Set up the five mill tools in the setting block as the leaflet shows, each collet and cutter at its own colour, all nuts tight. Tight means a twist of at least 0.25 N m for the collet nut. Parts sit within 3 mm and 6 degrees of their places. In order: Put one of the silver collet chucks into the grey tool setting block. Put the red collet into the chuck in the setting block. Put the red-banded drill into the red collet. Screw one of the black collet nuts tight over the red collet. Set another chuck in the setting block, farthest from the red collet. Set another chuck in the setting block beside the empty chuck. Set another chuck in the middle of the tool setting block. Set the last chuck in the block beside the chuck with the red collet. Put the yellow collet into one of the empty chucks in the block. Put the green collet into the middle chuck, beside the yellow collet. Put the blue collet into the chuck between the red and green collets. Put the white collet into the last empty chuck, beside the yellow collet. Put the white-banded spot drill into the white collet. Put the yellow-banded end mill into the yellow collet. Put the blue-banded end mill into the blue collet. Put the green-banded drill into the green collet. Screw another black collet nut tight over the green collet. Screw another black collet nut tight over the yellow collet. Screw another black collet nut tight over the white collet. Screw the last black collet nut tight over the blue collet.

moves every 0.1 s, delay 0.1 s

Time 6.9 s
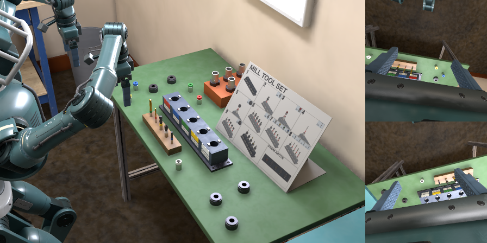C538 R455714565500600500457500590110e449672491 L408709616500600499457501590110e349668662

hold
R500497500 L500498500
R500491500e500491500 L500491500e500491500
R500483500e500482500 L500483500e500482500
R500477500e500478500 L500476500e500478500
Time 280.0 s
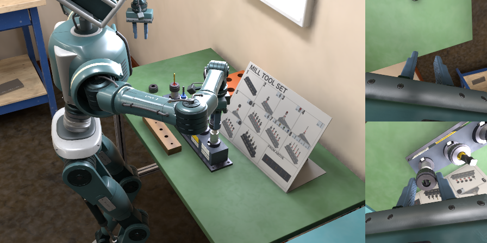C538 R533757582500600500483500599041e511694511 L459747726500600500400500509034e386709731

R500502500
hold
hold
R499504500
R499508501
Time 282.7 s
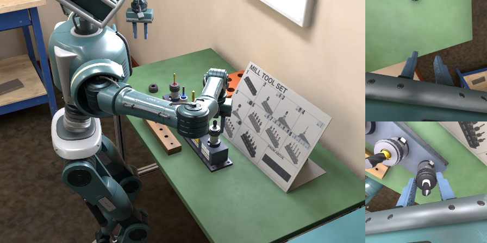C538 R533764582501600500596499472041e512698511 L459747726500600500400500509034e386710731

R499500500500553500500e500498500
R499500500500552500500
R499500500500552500500
R499500500500552500500
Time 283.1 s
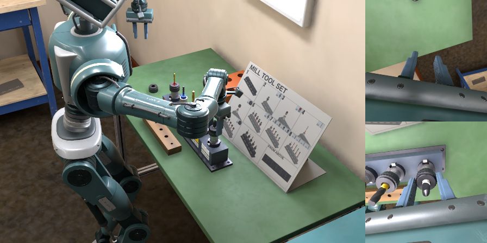C538 R533764582501600500548500412041e511698511 L459747726500600500400500509034e386710731

R499500500500552500500
R499500500500552500500e500498500
R499500500500552500500
R499500500500552500500
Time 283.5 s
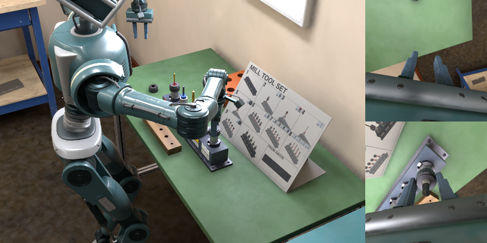C538 R533764582501600500471500404041e511698511 L459747726500600500400500509034e386710731

R499500500500552501500
R499500500500552501500e500498500
R499500500500551500500
R499500500500543500500
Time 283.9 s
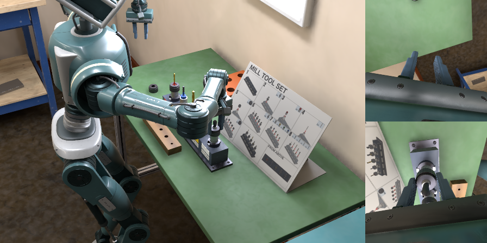C538 R533764582500600500412500452041e511698511 L459747726500600500400500509034e386710731

R499500500500533500500
R499500500500519501500
hold
hold
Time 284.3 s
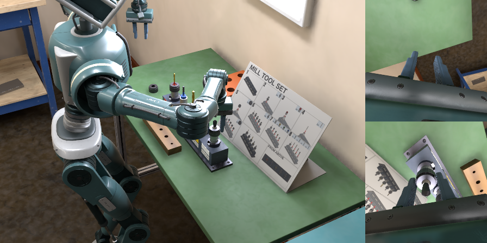C538 R533764582500600500400500491041e511698511 L459747726500600500400500509034e386710731

R499500501500486500510
R499500501500471500509
R500500500500458500500
R501500499500449500500e500498500
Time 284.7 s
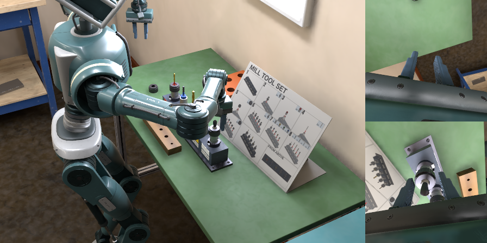C538 R532764582501600500407501464050e511698511 L459747726500600500400500509034e386710731

R501500500500446500500
R500500500500445500500
R499500500500445500500
R500500500500445500500
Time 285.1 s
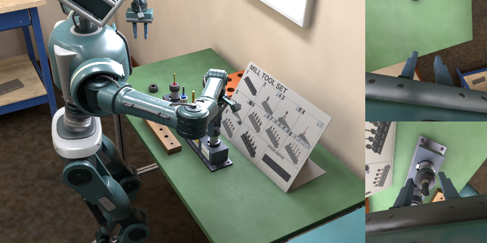C538 R532764582500600500462500407050e511698511 L459747726500600500400500509034e386709731

R500500500500445500500e500497501
R500500500500446500500
R500499500500445500500
R500500500500445500500
